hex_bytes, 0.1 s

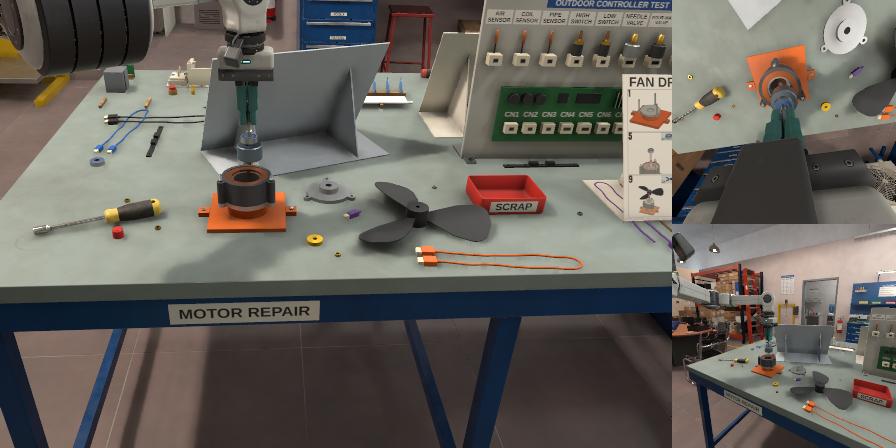R -146 393 1045, 0 100 0, 100 0 9, 8. Base. Camera 1479, 2 51 86, 100 -4 0

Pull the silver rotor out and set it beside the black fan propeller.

7CA8ED7F0800800800FFF800800800
